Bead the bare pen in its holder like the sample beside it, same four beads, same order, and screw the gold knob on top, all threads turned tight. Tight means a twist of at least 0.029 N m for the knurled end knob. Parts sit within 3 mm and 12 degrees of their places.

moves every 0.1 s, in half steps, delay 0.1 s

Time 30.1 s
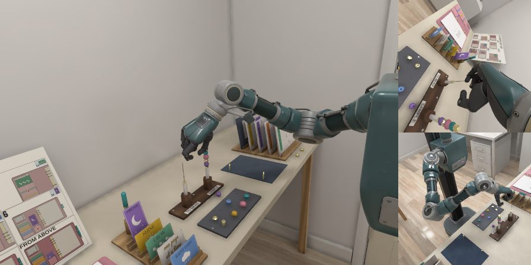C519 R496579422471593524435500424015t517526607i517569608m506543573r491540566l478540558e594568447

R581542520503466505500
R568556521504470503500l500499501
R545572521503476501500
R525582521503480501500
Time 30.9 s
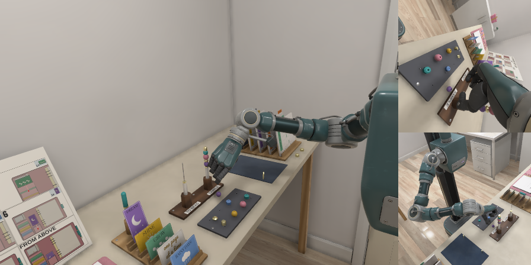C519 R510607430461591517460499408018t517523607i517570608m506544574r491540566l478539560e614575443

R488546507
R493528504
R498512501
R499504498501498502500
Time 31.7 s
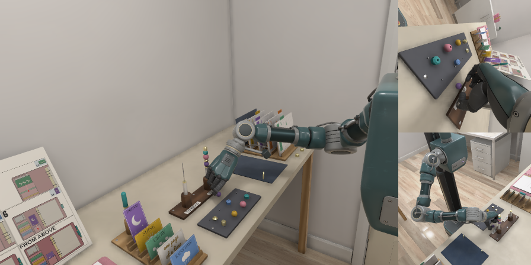C519 R508615432461591516461500408018t517523607i517570608m506544574r491540566l478539560e613578442

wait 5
R500502500501504502500
R500506500501510502500
R502512499501512502500
R501518497501512502500
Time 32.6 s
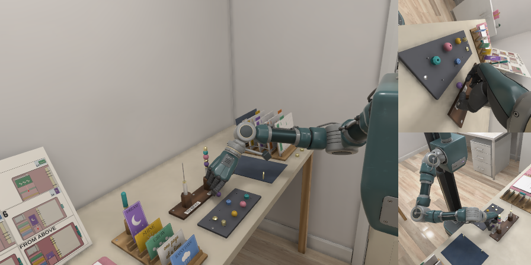C519 R507616432461590519456500410018t517523607i517570608m506544574r491540566l478539560e614579441

R501522497501508502500
R499522498
R499516498
R501508497
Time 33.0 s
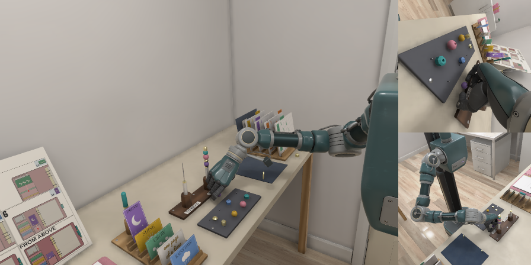C519 R507621433461590520453500412018t517523607i517570608m506544574r491540566l478539560e615580440

R501502497
hold
Rt500500499
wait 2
Rt501505500i501496500
hold
Ri501496501
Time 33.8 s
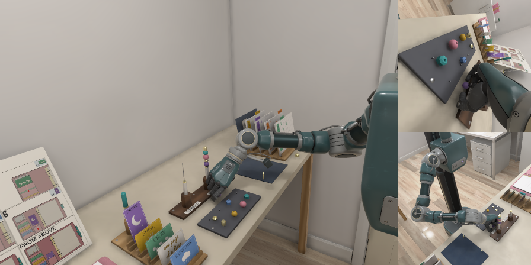C519 R507621432461590520453499412015t517526606i517568607m506544574r491540566l478539560e615581440

Ri500496501
Ri500496501
R502502499502502499500t500502500i500495500
Rt500503500i501495500
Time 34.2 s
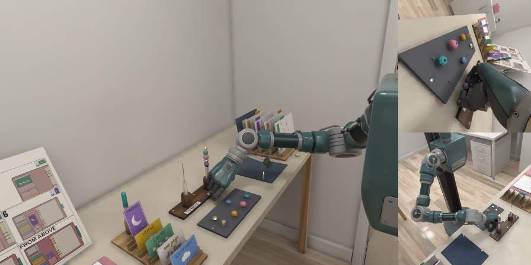C519 R507621432461590520452499412010t518529606i518564608m506544574r491540566l478539560e615580440

Rt500503500i501495500
Rt500503500i501496500
Rt500499500i500499500
Rt500502499i500498499m500500498r499501498l501501498
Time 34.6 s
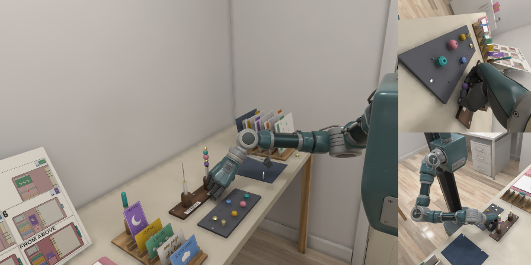C519 R507621432461590521452500412006t517531607i518560608m506544574r491540566l478539560e615580440

Rt500502498m500500497r500500497
Rt500504498i500497499m500500497l501500497
Ri501496499m500500497r500500497l501500497
Rm500500497r500500497
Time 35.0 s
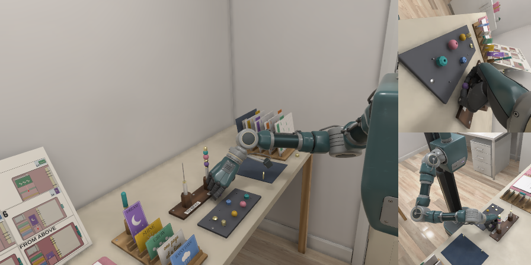C519 R508621432462590521452500412005t518532605i518560607m507544571r490540563l479539557e615580440

Rm500500497r500500497l500500498
Rt500502500m500500497r500500497l500500498
R501496497
R503482496m500500497r500501498l500501498
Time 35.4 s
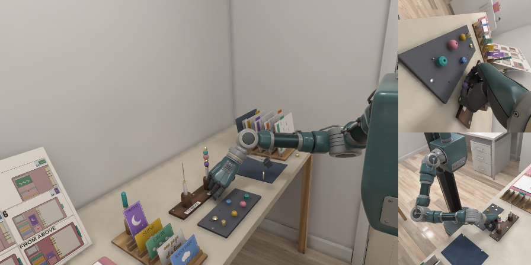C519 R508621432462590521452500412005t517533606i519561607m507544568r491540560l479539554e615580440

R505458493t500501499
R505432488500502500500i500497499m500500499r499502500
R504414482500506500500m500500501l500500501
R499402478498508501500m500500502r500500501
